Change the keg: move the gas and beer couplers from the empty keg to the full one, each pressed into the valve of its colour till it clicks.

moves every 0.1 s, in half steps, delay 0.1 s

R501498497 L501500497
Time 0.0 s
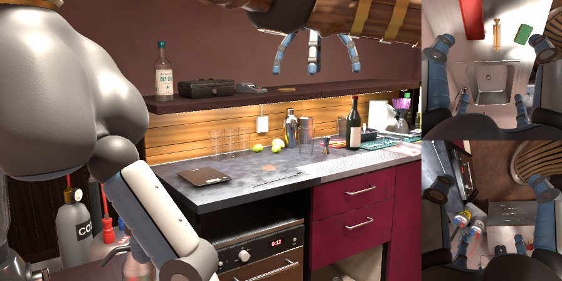C512 R574504508500600500467500406195t500390679i609500679m500609679r391500679e660456562 L475536294500600500533500594195t500610679i610500679m500390679r390500679e527475383

B502498498
B507491493
R503500501 L503498501 B513482487
B519473481
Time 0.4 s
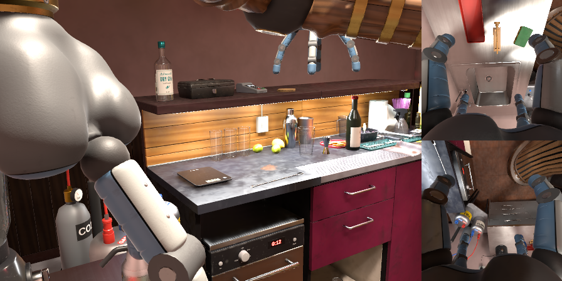C512 R575503513500600501465501406195t500390679i609500679m500609679r391500679e662456567 L471537301500600501535499594195t500610679i610500679m500390679r390500679e525475390

B525465474
B530458469
B533453466
B535450463
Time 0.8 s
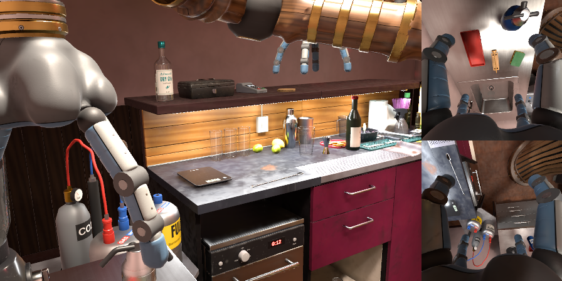C512 R580504544500600500456500410195t500390679i609500679m500609679r391500679e672457588 L457536342500600500544500590195t500610679i610500679m500390679r390500679e520475425

B537448461
B537447460
B537448461
B535450463
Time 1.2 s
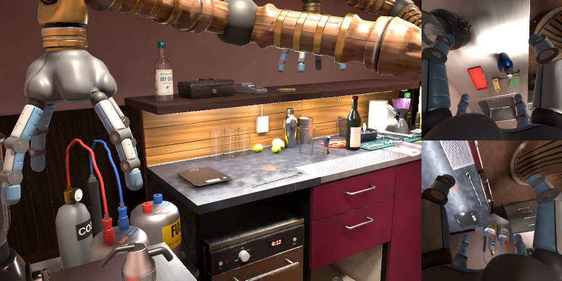C512 R591504581500600500446500416195t500390679i609500679m500609679r391500679e688456614 L446536395500600500554500584195t500610679i610500679m500390679r390500679e517475470

B532454465
B529459469
B525466474
B519474480
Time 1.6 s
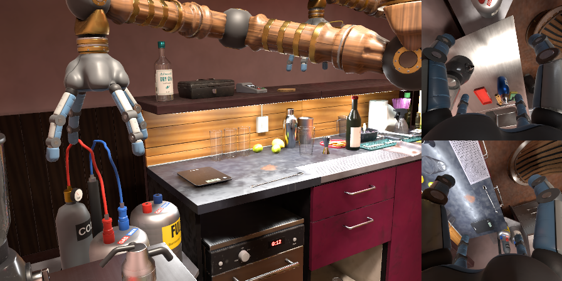C512 R604504610500600499438499421195t500390679i609500679m500609679r391500679e703456633 L441536439500600499562501579195t500610679i610500679m500390679r390500679e519475506

B512483487
B506491494
hold
hold
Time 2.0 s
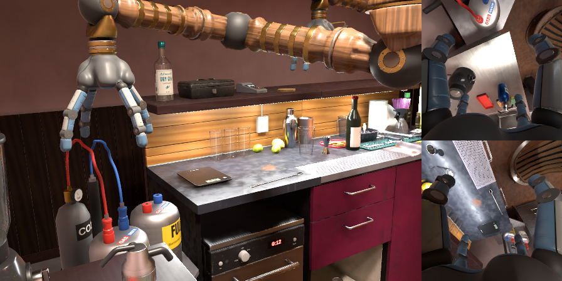C512 R608504617500600500436500423195t500390679i609500679m500609679r391500679e707456638 L441536450500600499564500577195t500610679i610500679m500390679r390500679e520475515

hold
hold
hold
hold
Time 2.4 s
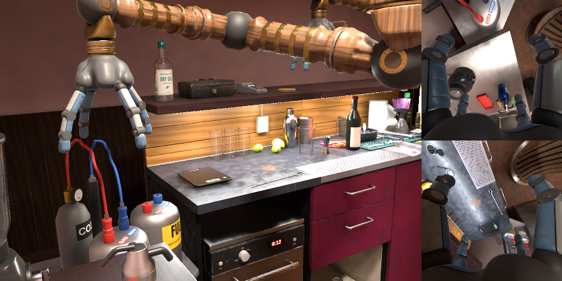C512 R608504616500600500436500423195t500390679i609500679m500609679r391500679e707456637 L440536450500600500564500577195t500610679i610500679m500390679r390500679e521475515

hold
hold
hold
Rt500497498i498500500m500498500r502500500
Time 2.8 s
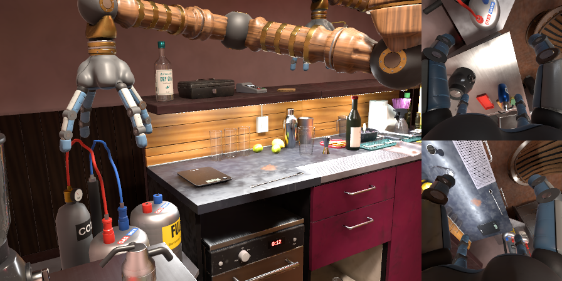C512 R608504617500600500436500423195t500390679i609500679m500609679r391500679e708456638 L441536450500600500564500577195t500610679i610500679m500390679r390500679e521475516

Rt500479488i491500502m500491502r509500502
Rt500473484i478500506m500478506r522500506
Rt500474482i478500505m500478505r522500505
Ri478500504m500478504r522500504
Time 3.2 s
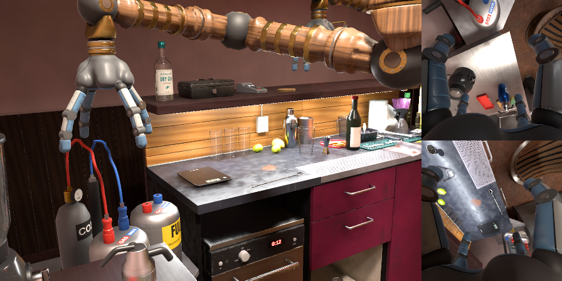C512 R608504617500600500436500423195t500364664i592500684m500592684r408500684e707456638 L440536450500600500564500577195t500610679i610500679m500390679r390500679e521475515

Ri478500502m500478502r522500502
Ri478500501m500478501r522500501
Ri480500501m500480501r520500501
Ri483500500m500483500r517500500
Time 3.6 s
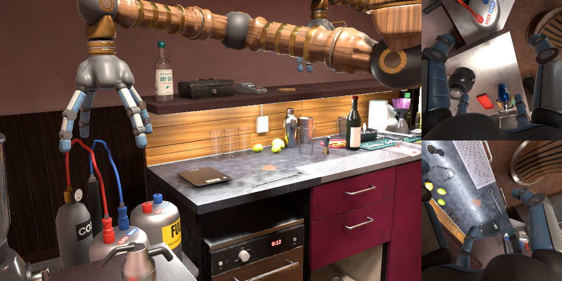C512 R608504617500600500436500423188t500359658i566500686m500566686r434500686e707456638 L441536450500600500564500577195t500610679i610500679m500390679r390500679e521475515

Ri484500500m500484500r516500500
Ri484500499m500484499r516500499
Ri485500499m500485499r515500499
Ri485500498m500485498r515500498
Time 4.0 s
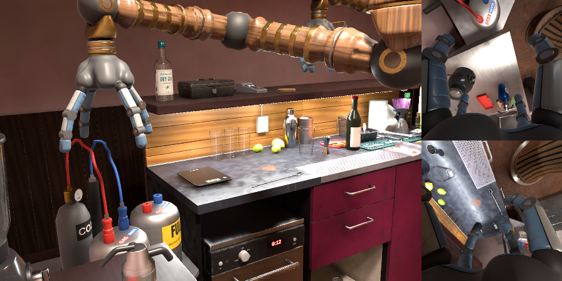C512 R608504617500600500436500423169t500359658i548500685m500548685r452500685e707456638 L440536450500600500564500577195t500610679i610500679m500390679r390500679e521475515

Ri485500498m500485498r515500498
Ri485500497m500485497r515500497
R503498497i486500497m500486497r514500497
Ri486500496m500486496r514500496
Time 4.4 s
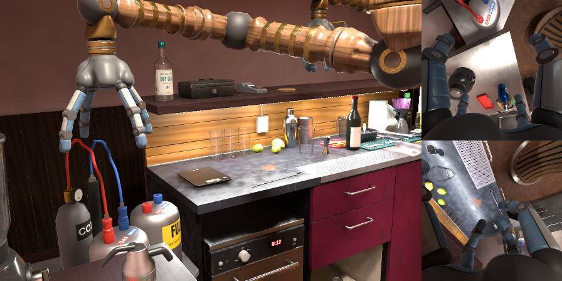C512 R608504617500600500436500423152t500359658i530500682m500530682r470500682e708456638 L440536450500600500564500577195t500610679i610500679m500390679r390500679e521475515

R502498495i487500496m500487496r513500496
hold
Ri495500499m500495499r505500499
hold
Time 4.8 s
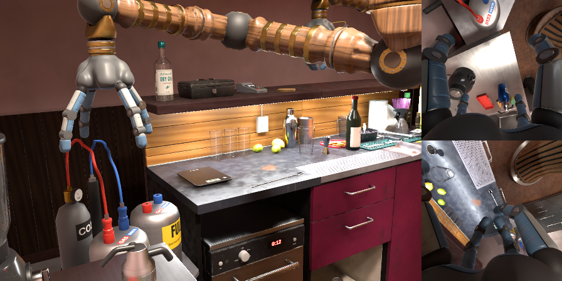C512 R608504616500600500436500423140t500359658i518500679m500518679r482500679e708456638 L441536450500600500564500577195t500610679i610500679m500390679r390500679e521475515

R497502492501498502500 L503502501500502500500t500494500i494500500m500506500r506500500
R490510482499496504500 L504504505500508500500t500489500i489500500m500511500r511500500
R477522470496494508500 L506510511501516502500t500489500i488500500m500512500r512500500
R463536456493490511500e471530519 L508514516499522503500t500491500i489500500m500511500r511500500
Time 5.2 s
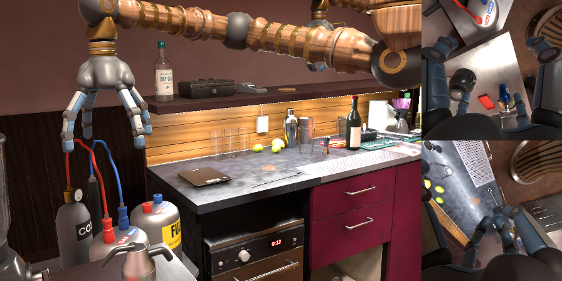C512 R605507613497600499438497421139t500359658i518500679m500518679r482500679e706459639 L441538451500600500569500573179t500600679i599500679m500401679r401500679e522476517

R452546442492486513500e464538523 L510518524499528503500t500494500i489500500m500511500r511500500
R447552434493484517500e455546524 L514520527499534503500t500495500i489500500m500511500r511500500
R445554432491482518500e454552525 L514522527498534501500t500495500i489500500m500511500r511500500
R444554431491482518500e451554523 L513522525498534501500t500493500i489500500m500511500r511500500
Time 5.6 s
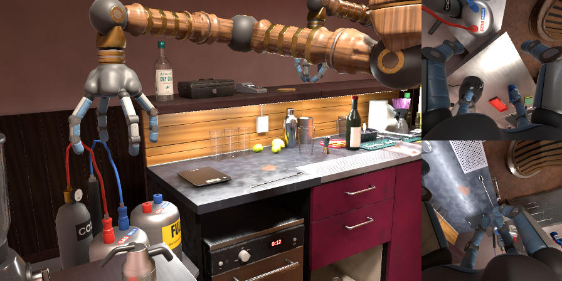C512 R593518600487599492449486415139t500359658i518500679m500518679r482500679e697467644 L443542457498600499584502554159t500592679i586500679m500414679r414500679e526477522

R443554429492482520500e448554520 L512524528499534503500t500492500i489500500m500511500r511500500
R443554429492482520500e448560520 L512524528499534503500t500491500i488500500m500512500r512500500
R442556431491484518500e445564519 L514522527499536503500t500491500i488500500m500512500r512500500
R442556431491484518500e441564514 L514522527499536503500t500491500i488500500m500512500r512500500
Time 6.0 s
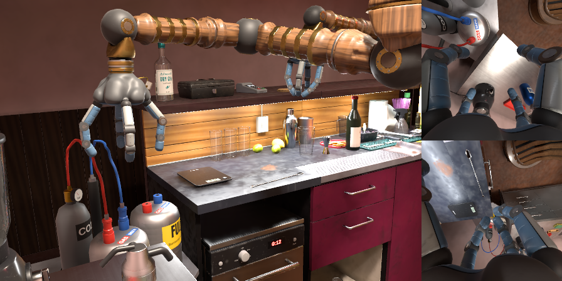C512 R579530584476596484463475410139t500359658i518500679m500518679r482500679e685479648 L446548464496600499596505529134t500581679i573500679m500427679r427500679e531479528

R442556431492484520500e444566511 L512522528499534503500t500491500i488500500m500512500r512500500
R444556431492482520500e446572508 L512522528499534503500t500491500i489500500m500511500r511500500
R442556431490482520500e444574503 L513524525499534503500t500491500i495500500m500505500r505500500
R442556431490484518500e442572499 L512524523500534500500t500489500i495500500m500505500r505500500
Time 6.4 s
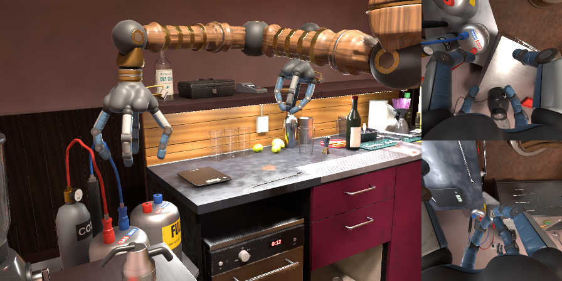C512 R566543569466590473480465408139t500359658i518500679m500518679r482500679e672493649 L448553470493600499600507503111t500570679i560500679m500440679r440500679e537480532

R442556431491484518500e443572494 L509524525500534500500t500488500e504508505
R442556431492484520500e444574492 L507526521499534503500t500496499i491500498m500509498r509500498e515510514
R442556431492484520500 L507526521499534503500t500485496i475500493m500525493r525500493e515514514
R442556431492484520500 L507526521499534503500t500497499i497500499m500503499r503500499e510514509
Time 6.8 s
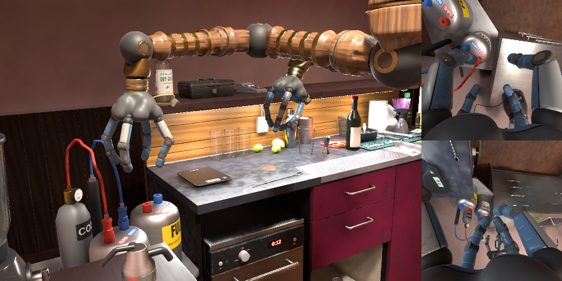C512 R553555554459583463497458409139t500359658i518500679m500518679r482500679e660508647 L449559476492600500597508476089t500559678i550500677m500450677r450500677e540482535

R440554432492484520500 L506528517499536503500t500499501i508500502m500492502r492500502e510514509
R440552430492484520500 L505530515499536503500e507518508
R439548428492484520500 L503530514499534503500e501518504
R437546429491484518500 L502532512499534503500e501516504
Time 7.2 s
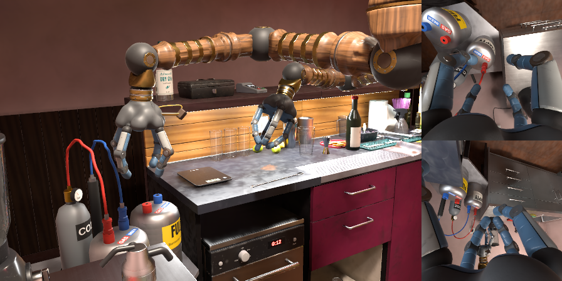C512 R539566538454575452515453413139t500359658i518500679m500518679r482500679e647523642 L450566480491600502586509450095t500558679i557500679m500443679r443500679e542484537

R436542427491484518500 L501532510499534503500
R434538428492484520500 L499532509499534503500
R434536426492484520500 L499534509499534503500
R433532424492484520500e439546453 L498536507501534502500
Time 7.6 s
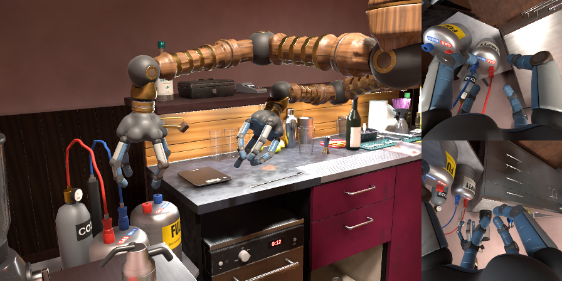C512 R524575521452565441532451419139t500359658i518500679m500518679r482500679e634536633 L449574483490599503570510429096t500558679i558500679m500442679r442500679e543488538

R433528424492484520500 L498536505501534502500
R431524424491484518500 L495536504499534503500e490518495
R431524424491484518500 L495536504499536504500
R431524424492486520500 L495534504499536504500
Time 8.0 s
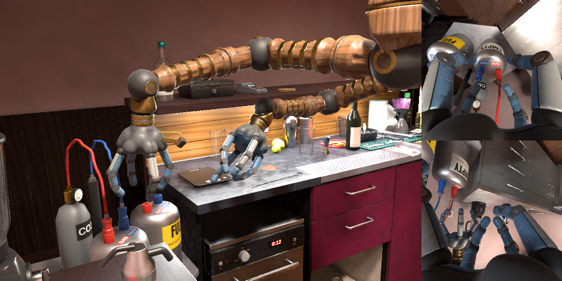C512 R509580504453555431549451428139t500359658i518500679m500518679r482500679e620544621 L448582484489599506548510413096t500558679i558500679m500442679r442500679e541492537

R439532434492486520500 L498536505499534503500
R456548452491486518500 L496534506499534503500
R474556473493488515500e492558452 L498532505499532503500e489522493
R490548491496492512500 L499528504499526503500e489518493
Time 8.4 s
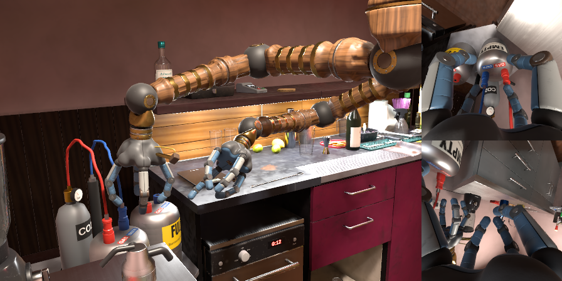C512 R498590492456545422563454438139t500359658i518500679m500518679r482500679e614555608 L446591485489599508523510403096t500558679i558500679m500442679r442500679e539497536

R500530500498496507500 L499520504499520503500
R503512501 L501512502499514503500
hold
L502500499500502500500
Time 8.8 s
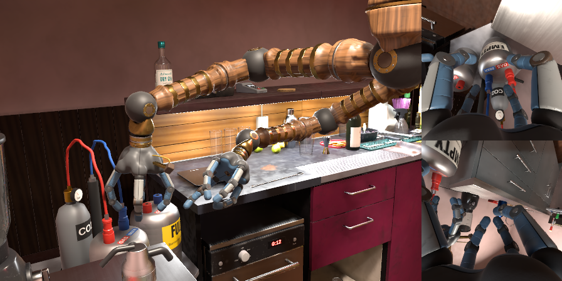C512 R498594492456543421566455439139t500359658i518500679m500518679r482500679e615559606 L446594486489599508512510401096t500558679i558500679m500442679r442500679e538500536

hold
hold
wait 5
L504496501
R505498502 L505494502
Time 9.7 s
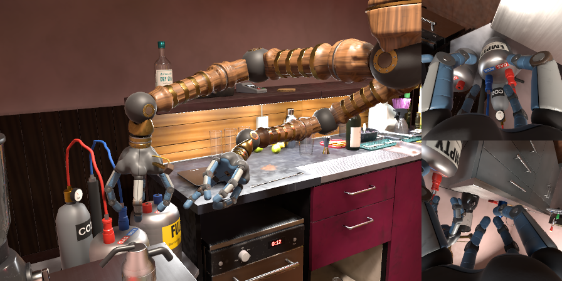C512 R498594492456543421565455439139t500359658i518500679m500518679r482500679e615559606 L446594485489599508512509401096t500558679i558500679m500442679r442500679e538500536

hold
R503496503 L504496501
R503496501
hold
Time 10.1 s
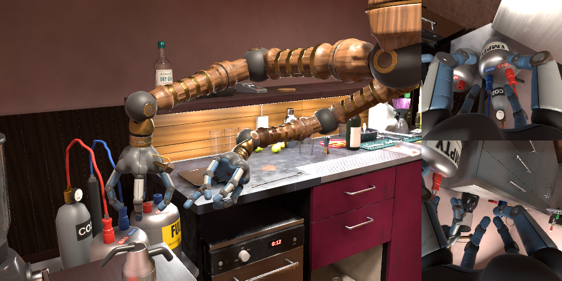C512 R498594493456543421565455439139t500359658i518500679m500518679r482500679e615559607 L446594486489599508512509401096t500558679i558500679m500442679r442500679e539500536

L501500502t500497500i497500500m500503500r503500500
L491508512t500495500i495500500m500505500r505500500
L481520524501500502500t500495500i495500500m500505500r505500500
L468532537t500495500i495500500m500505500r505500500e488524491
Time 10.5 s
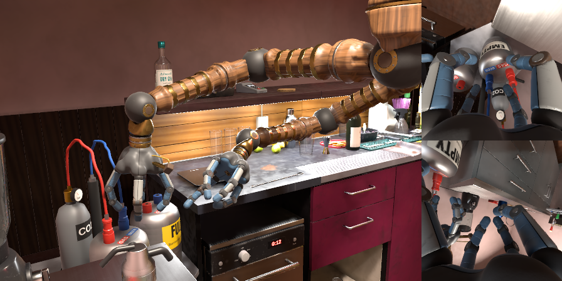C512 R498594492456543421565455439139t500359658i518500679m500518679r482500679e615559607 L444595487489599508512510401089t500554679i555500679m500445679r445500679e538502536

R501500497 L461540545t500495500i495500500m500505500r505500500e480526484
R490500491 L462532543500502500500t500495500i495500500m500505500r505500500
R476498479 L469518532501502502500t500495500i495500500m500505500r505500500
R460504463 L474512524t500495500i495500500m500505500r505500500
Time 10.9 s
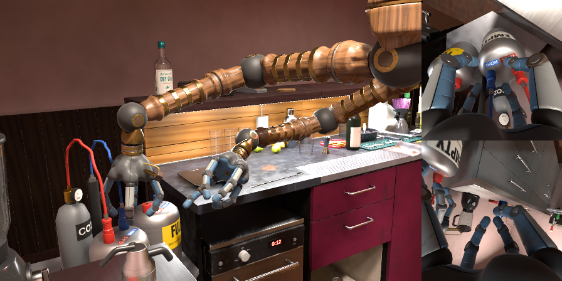C512 R496594491456543421566455439139t500359658i518500679m500518679r482500679e613559604 L436603497490599508511509401077t500548679i549500679m500451679r451500679e535506533

R444500456e444496448 L474502522t500495500i495500500m500505500r505500500
R435502448e438492437 L478500521t500495500i495500500m500505500r505500500
R428500445e436490425 L481500517t500495500i495500500m500505500r505500500
R425498442499504503500e437486416 L489496510t500495500i495500500m500505500r505500500
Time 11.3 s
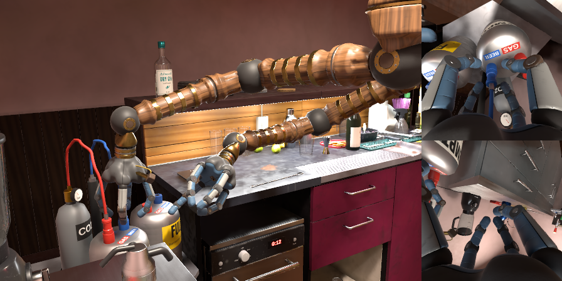C512 R483595481457543421566455440139t500359658i518500679m500518679r482500679e600557590 L430605501489599509511510401065t500542679i543500679m500457679r457500679e533508531

R425500444 Lt500495500i495500500m500505500r505500500
R431500448 L504496501t500495500i495500500m500505500r505500500
R439502452 Lt500495500i495500500m500505500r505500500
R457512466 Lt500495500i495500500m500505500r505500500
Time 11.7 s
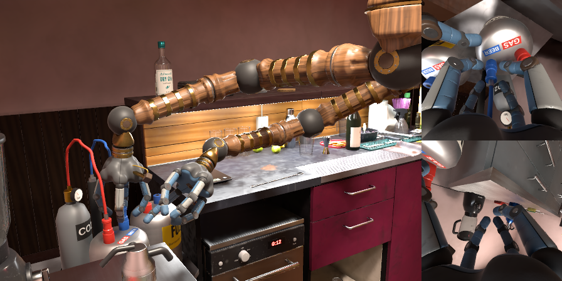C512 R466596468456542421566455440139t500359658i518500679m500518679r482500679e588554570 L429605502489599509511510401053t500535679i537500679m500463679r463500679e533508531

R476522481 Lt500495500i495500500m500505500r505500500
R492524494499504498500 Lt500495500i495500500m500505500r505500500
R500522500497502497500 Lt500495500i495500500m500505500r505500500
R503520501494502496500 Lt500495500i495500500m500505500r505500500
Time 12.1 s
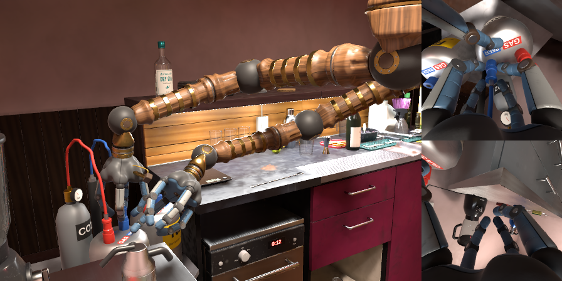C512 R461601465456542421565454439139t500359658i518500679m500518679r482500679e587556562 L429605502489599509511510401041t500529679i532500679m500468679r468500679e533508531

R504518501494502494500 Lt500495500i495500500m500506500r506500500
R506520498493500492500t500499500e497502478 Lt500495500i494500500m500506500r506500500
R506518498t500499500 Lt500495500i494500500m500506500r506500500
Lt500495500i494500500m500506500r506500500
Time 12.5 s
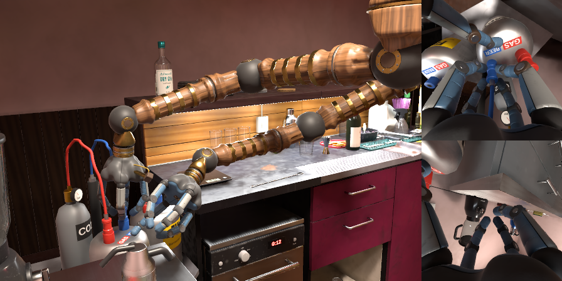C512 R460602465454542421565455438137t500360659i518500679m500518679r482500679e587555562 L429604502489599509511510401029t500523679i526500679m500475679r475500679e532508531

Rt500497499 Lt500495500i494500500m500506500r506500500
Rt500495498 Lt500495500i494500500m500506500r506500500
Rt500494497 Lt500500499i494500499m500501499r501500499
Rt500494496 Lt500493496i490500495m500511494r511500494
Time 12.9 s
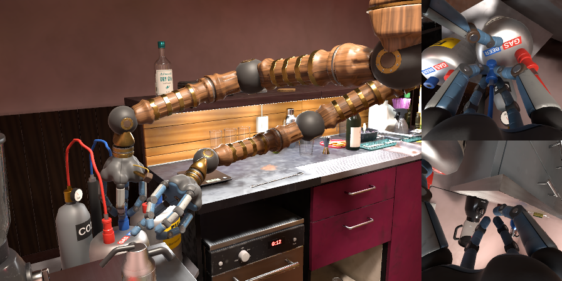C512 R460602465454542422565456438138t500360660i518500679m500518679r482500679e587555562 L429604502489599509511510401021t500519680i520500680m500478681r479500680e532508530

Rt500495495 Lt500479487i472500481m500531480r530500480
Rt500492493 Lt500473483i464500473m500539473r539500473
Rt500493494
Rt500492495 Lt500473483i464500473m500539472r539500472
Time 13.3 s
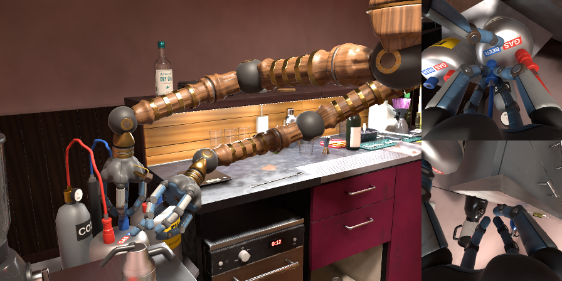C512 R460602464454542422565456438138t500360660i518500679m500518679r482500679e586555562 L429605502489599509511510401018t500517678i518500678m500480679r480500679e532509530

Rt500493495 Lt500471480i460500468m500543467r543500467
Rt500491493 Lt500468477i456501464m500547462r546500463
Rt500488488 Lt500467475i454501461m500549459r548500460
Rt500488488
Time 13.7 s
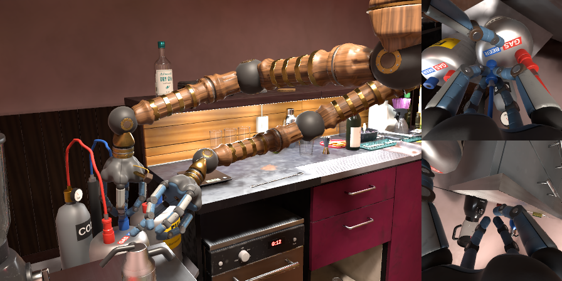C512 R461602464455542421565456439140t500357660i518500679m500518679r482500679e586555562 L429605502489599509511510401017t500517678i518500678m500480679r481500679e532509530

hold
Rt500490490
hold
L501496502
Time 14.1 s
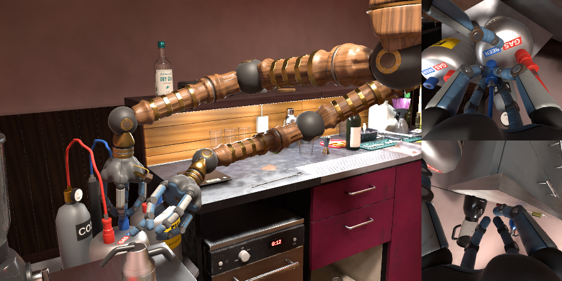C512 R460602464455542421566456439145t500353656i518500679m500518679r482500679e586555561 L429605502489599509511510401017t500517678i518500678m500480679r481500679e532509530

L501494502
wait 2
L500490500
L500486500
L500480500e495488498
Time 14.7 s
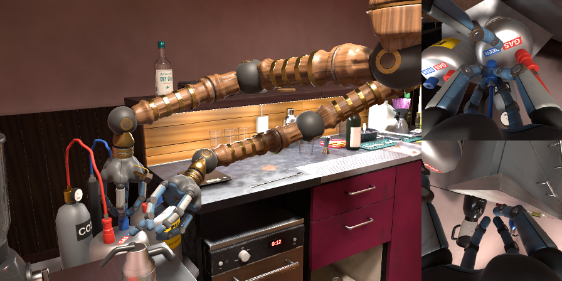C512 R460602464455542421566456439146t500352655i518500679m500518679r482500679e586555561 L429605502489599509511510401017t500517678i518500678m500480679r481500679e532509530

L502472499e495484498
L504466499e497484499
L504466499t500469478i456500464m499546463r545501464
L504472499t500472481i460500469m499543468r541501469
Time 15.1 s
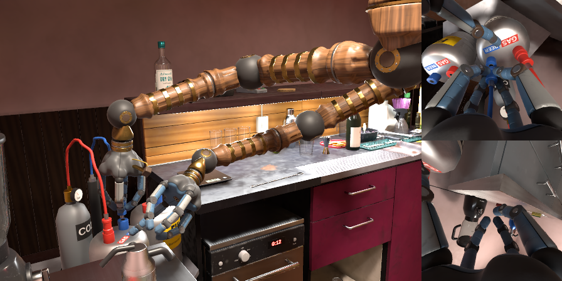C512 R460602464456542421566456440147t500351654i518500679m500518679r482500679e586555561 L429599502488599509511510401017t500517678i518500678m500480679r481499678e532504531

Rt500494494 L503466503t500476485i466500475m498537474r536501475
L507462514500496500500t500473482i461500470m499541469r540501470
R505510507t500495495 L512466530500490500500t500470479i457500465m499545464r544501465
R505496507492504490500t500497497 L524480555500480500500t500467475i454500460m499549459r548501460
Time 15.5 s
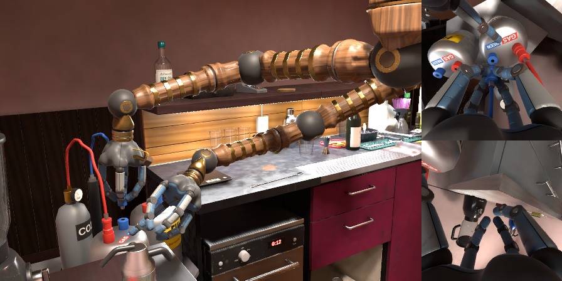C512 R460602464456542421566456439148t500350653i518500679m500518679r482500679e586555561 L430591505488599509515510402017t500517678i518500678m500480679r481500679e535501533

R508480510495504493500t500498497 L532496580500472500500e543496534
R523466517497502497500t500501501 L539500594500468500500t500467476r547501461e550498535
R545462525499500498500t500504503 L541496600500466500500e552506533
R566472536500500500500t500502502 L543496599500466500500
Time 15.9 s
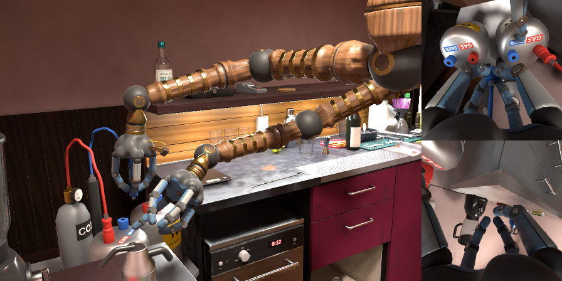C512 R465597468455543422565456438149t500349652i518500679m500518679r482500679e589554571 L437591525487599506537510408017t500517678i518500678m500480679r481500678e548500542

R580484546t500502501e548512589 L542500596500468500500
R586490553t500499500e553514592 L537504587499470498500
R586490553e559514583 L530502579499472498500e525510512
R586490553e562514576 L524502562500478500500e518508509
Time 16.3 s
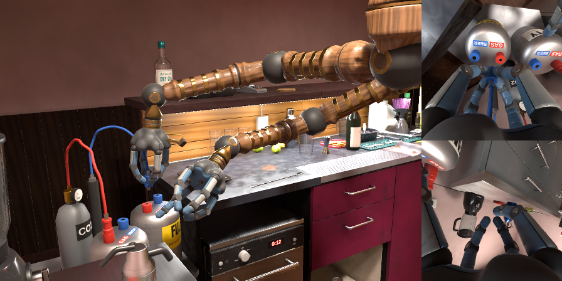C512 R482594479454542422565456438148t500350653i518500679m500518679r482500679e601556592 L444592544486599502558510419017t500517678i518500678m500480679r481500678e558503547

R585488551t500502501e565512571 L520502546500484500500e512510504
R577490545e561512559 L517502536502488499500
R566492538t500501500e552512545 L515500531502490499500
R548494528t500499499 L508500516
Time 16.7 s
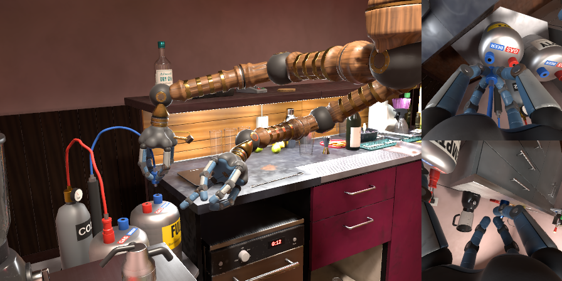C512 R499592489454542422565456438145t500353655i518500679m500518679r482500679e614557607 L448593553486599501567510426017t500517678i518500678m500480679r481500678e561503548

R531496517t500497498
R515498505
R506500498 L501498497
Rt500502501
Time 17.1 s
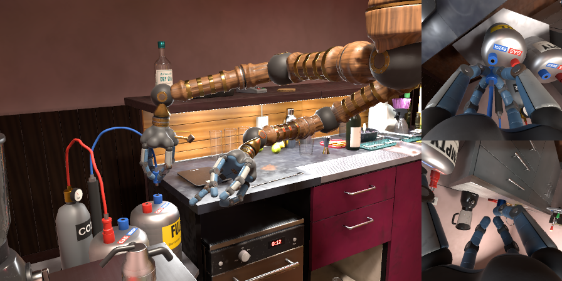C512 R503592491455542422565455438148t500350653i518500679m500518679r482500679e618558610 L448593554486599501567510427017t500517678i518500678m500480679r481500678e561504548

hold
Rt500501500
R502498499t500499499 L502498499498500501500
Rt500497498
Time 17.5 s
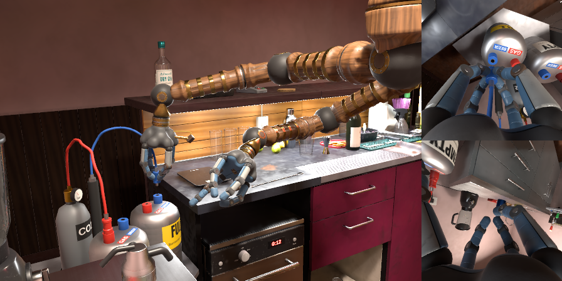C512 R503592491455542421565455439145t500353656i518500679m500518679r482500679e618558610 L448593554486599501567510427017t500517678i518500678m500480679r481500678e561504548

hold
hold
Rt500501501
L503500497
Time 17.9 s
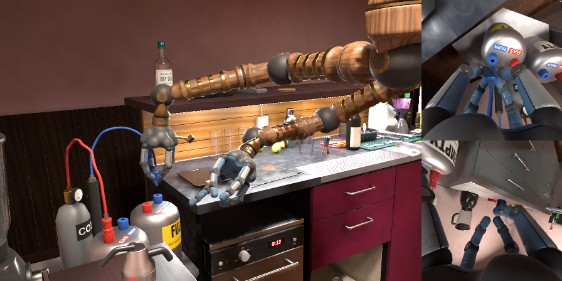C512 R503592491455542421565455439148t500350654i518500679m500518679r482500679e618558610 L448593554486599500567510427017t500517678i518500678m500480679r481500678e561504548

R501500497 L504500494
hold
Rt500500499 L502498499
hold
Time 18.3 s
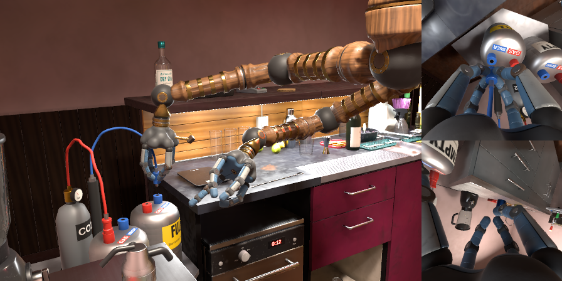C512 R503592491455542421565455439147t500351654i518500679m500518679r482500679e617558609 L448593553486599501567510427017t500517678i518500678m500480679r481500678e561504549

hold
Rt500498499 L501510497
L501524497
Rt500499499 L501530497
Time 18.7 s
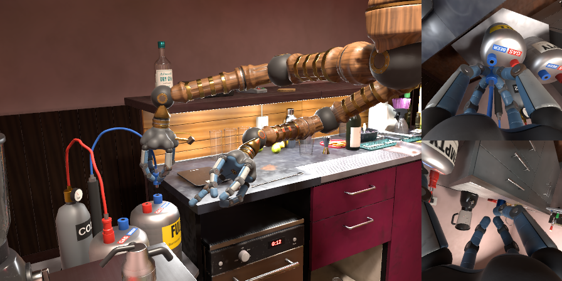C512 R503592491455542421565455439148t500350653i518500679m500518679r482500679e617558609 L448596553486599500567510427017t500517678i518500678m500480679r481500678e561506548

Rt500502501 L499528498
L499522498m498549459
Rt500499500 L501518497
L504518499e492510494
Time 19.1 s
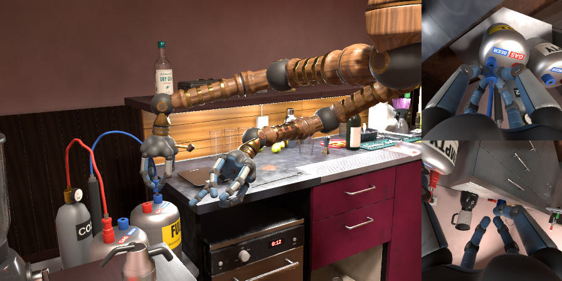C512 R503592491455542421565455439147t500351654i518500679m500518679r482500679e617558609 L448602553486599500567510427017t500517678i518500678m500480679r481500678e560510548

L504518499
Rt500501501 L501522497
Rt500501500 L499530498
L500532500t500467475m500548460r548500460
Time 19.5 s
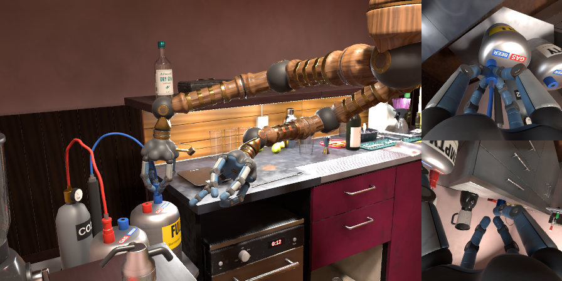C512 R503592491455542421565456439147t500351654i518500679m500518679r482500679e617558609 L448604553485599501567510427017t500517678i517499678m500480679r481500678e560511547

L501538497
Rt500499499 L501532497
L499530498
Rt500497498 L499520498
